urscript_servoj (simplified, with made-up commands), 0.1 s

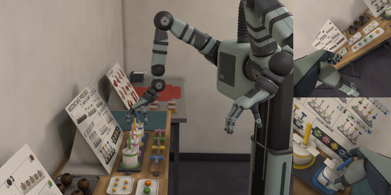R joints 127 9 -3 127 -4 39 13, 465 -223 70, 8 24 -97, 94 -33 0, 68, tips 13 -2 105, 20 79 105, 6 79 106, -8 34 55. L joints 156 11 -82 126 -62 -16 -48, 308 471 273, 0 0 -100, -100 0 0, 81, tips 13 10 103, 18 -89 104, 3 -89 105, -11 -90 102. Torso joints 807. Base. Camera 805 1329 625, -23 -94 -26, -97 25 -2
right: servoj([2.2217, 0.1490, -0.0544, 2.2104, -0.0646, 0.6782, 0.2327])
right: rq_move(39)
right: set_thumb([0.013, -0.002, 0.105])
right: set_index([0.020, 0.079, 0.105])
right: set_middle([0.006, 0.079, 0.106])
right: set_ring([-0.008, 0.034, 0.055])
left: servoj([2.7309, 0.1873, -1.4373, 2.1934, -1.0851, -0.2752, -0.8427])
left: rq_move(0)
left: set_thumb([0.013, 0.010, 0.103])
left: set_index([0.018, -0.089, 0.104])
left: set_middle([0.003, -0.089, 0.105])
left: set_ring([-0.011, -0.090, 0.102])
set_torso([0.807])
set_base([0.000, 0.000, 0.0000])

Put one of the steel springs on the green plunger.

right: servoj([2.3744, 0.1044, -0.0349, 2.2735, -0.0232, 0.5866, 0.2705])
right: rq_move(78)
right: set_thumb([0.013, 0.005, 0.105])
right: set_index([0.020, 0.072, 0.105])
right: set_middle([0.006, 0.072, 0.106])
left: servoj([2.7319, 0.1886, -1.4387, 2.1931, -1.0855, -0.2760, -0.8440])
set_base([0.000, 0.000, 0.0002])
